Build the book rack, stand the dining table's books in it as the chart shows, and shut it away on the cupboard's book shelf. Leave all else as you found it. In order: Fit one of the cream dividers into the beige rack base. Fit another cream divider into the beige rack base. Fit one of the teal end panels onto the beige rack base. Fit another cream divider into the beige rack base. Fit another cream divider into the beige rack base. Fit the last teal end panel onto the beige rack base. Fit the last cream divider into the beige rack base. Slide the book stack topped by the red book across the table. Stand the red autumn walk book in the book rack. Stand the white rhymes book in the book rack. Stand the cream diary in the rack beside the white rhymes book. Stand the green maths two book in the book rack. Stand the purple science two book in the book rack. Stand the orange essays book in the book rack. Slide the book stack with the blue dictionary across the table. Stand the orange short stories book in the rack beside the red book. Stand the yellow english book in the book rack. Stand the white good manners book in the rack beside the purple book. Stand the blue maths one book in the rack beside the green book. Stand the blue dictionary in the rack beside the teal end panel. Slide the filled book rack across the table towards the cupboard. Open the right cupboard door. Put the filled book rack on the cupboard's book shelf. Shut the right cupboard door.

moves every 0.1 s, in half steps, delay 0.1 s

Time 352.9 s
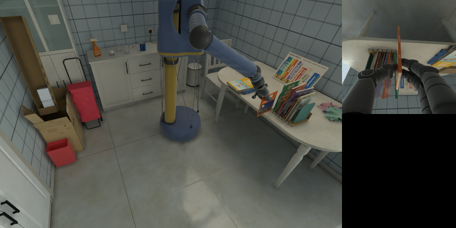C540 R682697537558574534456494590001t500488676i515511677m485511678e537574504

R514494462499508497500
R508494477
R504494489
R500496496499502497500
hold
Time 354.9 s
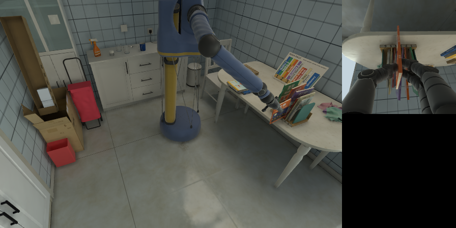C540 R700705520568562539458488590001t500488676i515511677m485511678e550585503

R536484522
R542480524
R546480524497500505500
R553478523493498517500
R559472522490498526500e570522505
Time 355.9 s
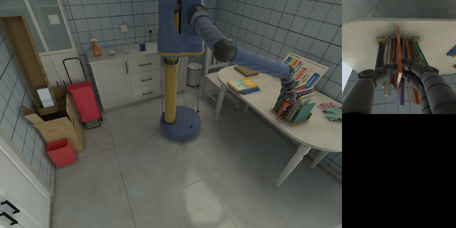C540 R724698531550580533460488591001t500488676i515511678m485511678e575593505

R503500504
R499500502499500502500
hold
hold
hold
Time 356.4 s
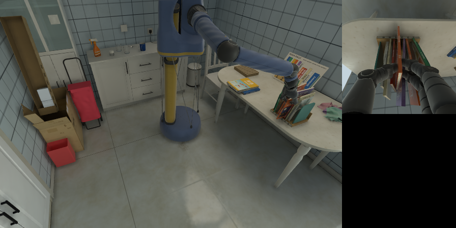C540 R725698531548582532460488591001t500488676i515511677m485511678e579594506

R498502503t500515493i500487494m500488494
Rt500505498i500496498m500496498
Rt500499500i500501500m500501500
Rt500498500i500502500m500502500
Rt500497500i500503500m500503500
Rt500496500i500504500m500504500
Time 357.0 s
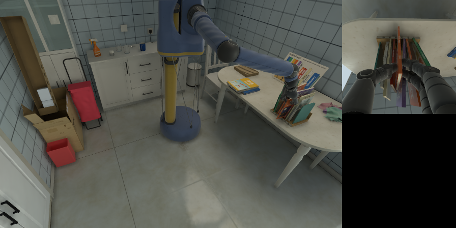C540 R726698531548582532460488591005t500486676i515513678m485513678e579594506

Rt500491500i500508500m500509500
Rt500493500m500510500
Rm500509500
Rm500503500
R492496498m500499500
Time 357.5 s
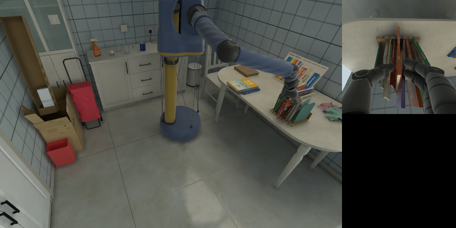C540 R726699531548582532460488591023t500477676i515521678m485524678e579594506

R463500479
R434506463t500503500i500497500m500497500
R431522463501500489500t500504500i500496500m500496500
R448542478503502479500
R466562495504502472500t500504500i500496500m500496500
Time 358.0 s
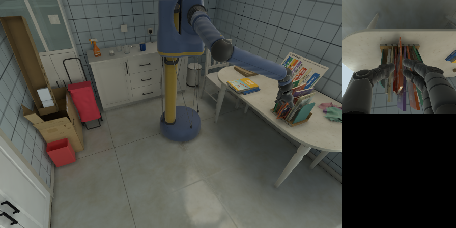C540 R715702524552579533460489591017t500480676i515519678m485520678e569591504

R478572506504504468500t500504500i500496500m500496500
R485574510505504464500t500504500i500496500m500496500
R483574509505504462500t500504500i500496500m500496500
R483572509505504462500t500504500i500496500m500496500
R486576508504504465500t500504500i500496500m500496500
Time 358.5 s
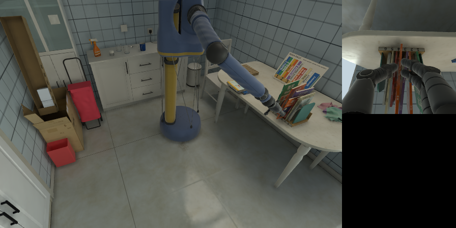C540 R710721525572560534460496592006t500486676i515513678m485515678e563595504

R498584512502504476500t500504500i500496500m500496500
R511584513t500504500i500496500m500496500
R529556518500502496500i500496500m500496500e550558517
R541522521m500496500e545538514
R551498524t500504499i500497499m500497499e541526512
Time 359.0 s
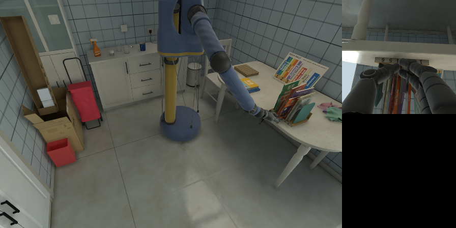C540 R714739528581548534461500592000t500491676i515507678m485509678e571610507

R549496523t500512495i500491496m500492496
R547494522t500513494i500490496m500491496
R540496518t500512494i500490496m500491496
R529496514t500507497i500494498m500494498
R514496508
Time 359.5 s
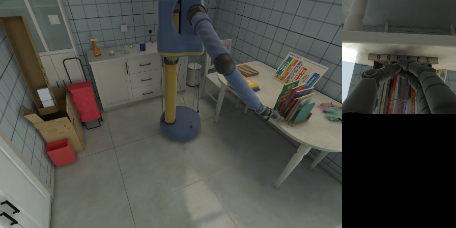C540 R725739533581548534462500592000t500494675i515505677m485507677e579614509

R504496505
Ri500494497
Rt500508496
hold
R496496500t500506497i500495498m500495498
R484494496t500502499i500498499m500498499
R465488492t500499500i500501500m500501500
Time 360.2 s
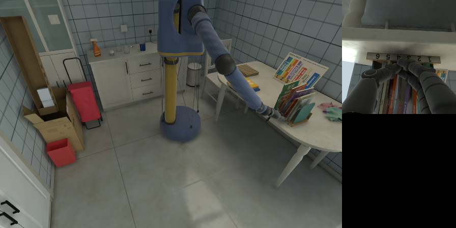C540 R727739534581549533462500592000t500494676i515505677m485507677e580615510

R439466493499500502500t500492500i500508500m500507500
R422446500498500508500t500485500i500516500m500513500
R414440523495500513500t500478501i500523501m500520501
R418444548494500519500t500475501i500526501m500522501
R428452570492500523500t500473500i500528500m500525501
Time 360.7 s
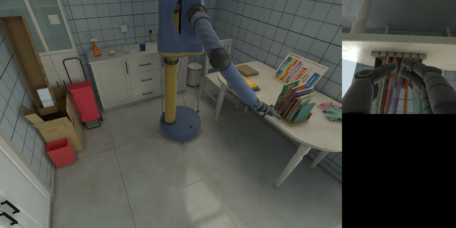C540 R711731533578553532462500593018t500479676i515520678m485519677e567603505

R439460583492498523500t500472500i500527500m500528501
R453472595493498524500t500472500i500528500m500532500
R463480603492500526500t500473500i500527500m500532499
R472486611492500526500t500474500i500523500m500528499
R478488612492500523500t500474500i500524500m500525500
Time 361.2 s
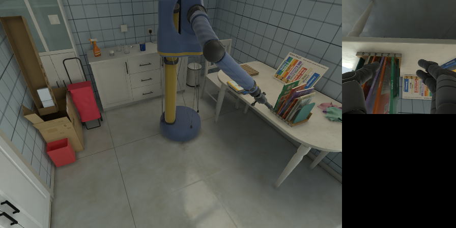C540 R696722555566570527463499593106t500435677i515563679m485563679e558592503

R483488612492498523500t500476496i500523496m500522495
R482490614492498526500t500480492i500528489m500526488e558526507
R482490614492500526500t500477485i500526485m500526485e570528510
R482490614492500523500i500520488e581534516
R482492614492500523500t500488492e590536519
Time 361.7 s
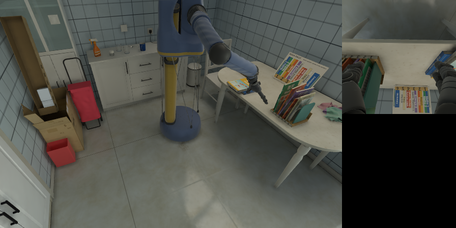C540 R689720583550584521464499593152t500397669i515603670m485604669e569597505

R482492614492500523500t500495496
R482492614491502525500m500501499
R482492614491502525500i500501499
R484490615491500525500e640536554
R482490614491500525500
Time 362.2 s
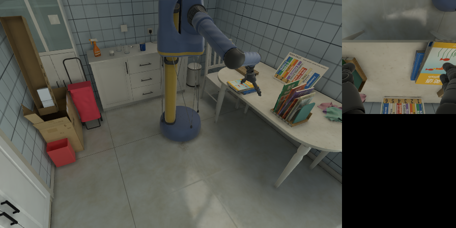C540 R684719611534593514465499594152t500385661i515614663m485614663e596607513

R482490614491500525500
R481492615491502525500
R481492615491502525500e643520597
R482492614491500525500e638510605
R485492600493500521500e621484598
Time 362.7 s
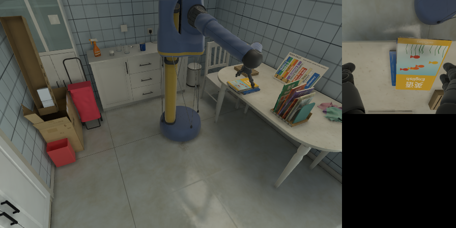C540 R678718639514599507465498594152t500385660i515614662m485614663e632615533

R486494582493500517500e604458584
R489494560495500513500e578452565
R491494541497500510500e554456547
R493496524499500506500e531464527
R497496514e518474517
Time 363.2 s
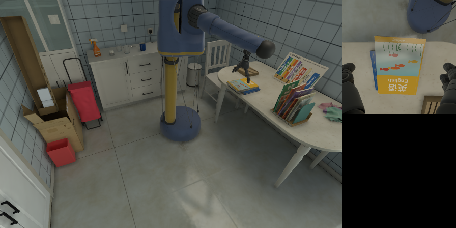C540 R674717657501600501466499594152t500385660i515614662m485614663e656607554

Re505484503
hold
hold
hold
R525532509499500502500e519486522
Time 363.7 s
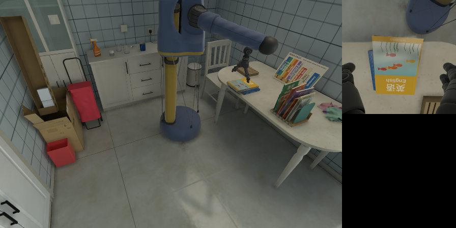C540 R674717659500600501465499594152t500385660i515614662m485614663e659602556

R553566516e539474545
R562578517497500501500e538490547
R552570513e522520535
R528560507e506534517
R508546502
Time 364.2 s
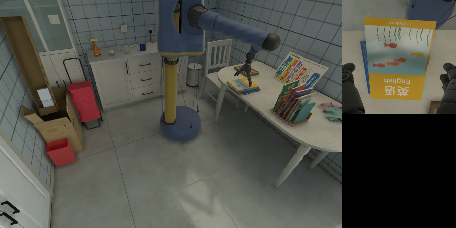C540 R685731662498600500465500594152t500385660i515614662m485614663e667601566

R497524501
R496506503
hold
Rt500504504i500496503m500496503
R499498502t500512510i500488509m500488509
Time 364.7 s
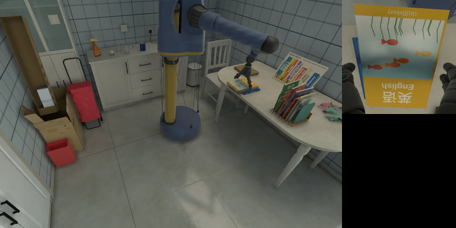C540 R686738662499600500465500594152t500385660i515614662m485614663e667605567

Rt500513510m500489508
Rt500514510i500489508m500488508
Rt500507504i500492504
Rt500500499i500492505m500499501
Rt500505503i500496502m500497502
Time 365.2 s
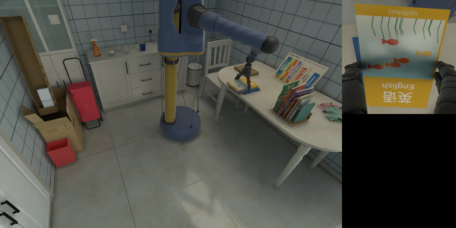C540 R687738662499600500465500594152t500398671i515602672m485602672e667605567

Rt500509505i500496502m500495502
R499498502500498500500
R497498501500490500500
R495496497500482500500i500495502
R494496494500472500500
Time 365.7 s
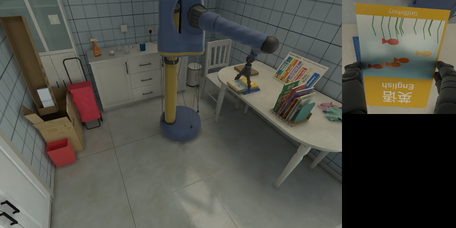C540 R687738662499600500464500593152t500398671i515601672m485601672e667605567

R492496493500464500500
R492498493500460500500
R492498491500460500500
R492498491500462500500e496488491
R492498491500462500500e496488491
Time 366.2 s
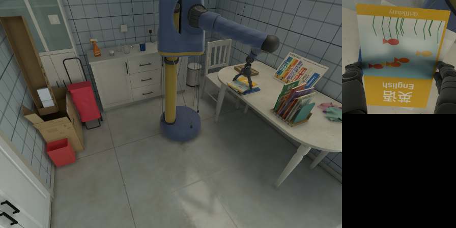C540 R685738660499600500437500578152t500399672i515602672m485602672e666603566

R493498492500460500500e497490494
R493498492500460500500e497490494
R493498492500462500500
R492498493500462500500
R492498493500462500500
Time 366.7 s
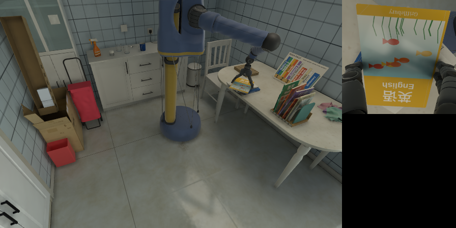C540 R684738657499600500416500554152t500399672i515602672m485602672e666599564

R492500493500460500500
R492500493500460500500
R492498493500460500500e497490496
R493498492500460500500e497488496
R493500492499460502500e498488495
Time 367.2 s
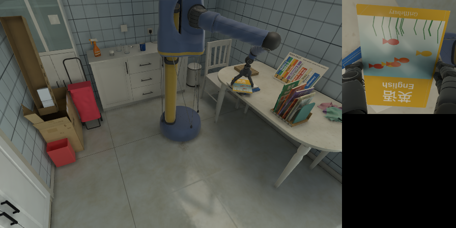C540 R682737655500600500402500519152t500399672i515601672m485601672e665597563

R493500492499462502500
R492498493500462500500
R492500493500462500500
R493500492500460500500
R493498492499460502500
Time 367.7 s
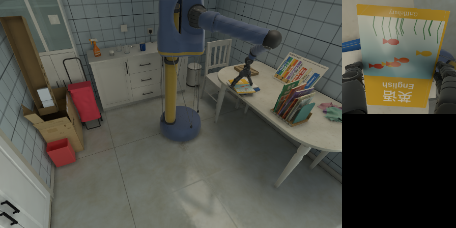C540 R681737652500600500401500484152t500399672i515601672m485601672e665594562

R493500492499460502500e498488495
R492500493500462500500t500506503i500494503m500494503e497490496
R491498492500462500500e495490493
R492498491499460502500
R493500492499460502500
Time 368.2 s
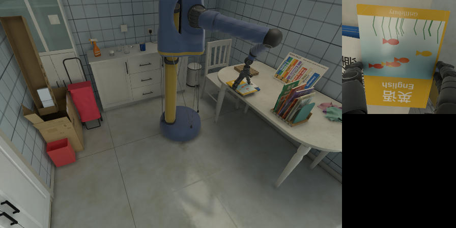C540 R679737649501600500412500452152t500399672i515601672m485601672e664591560

R494500494500464500500
R494498494500468500500
R496500495499476502500
hold
R496498503498496499500
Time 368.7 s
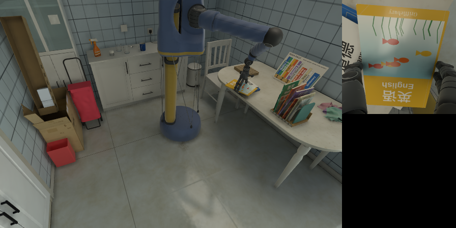C540 R678737647500600500429500429152t500399671i515601672m485601672e663590559

hold
hold
R499500502
R499500502500496500500
R497500498499484502500e492510489
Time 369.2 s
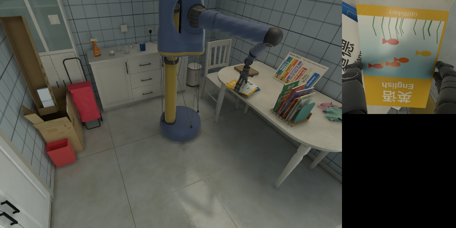C540 R678737647501600500431500427152t500398671i515601672m485601672e663590559

R494500494499470502500e482524479
R493500492500462500500
R492500491500460500500
R493498492498460499500
R493498492497460501500i500496502m500496502
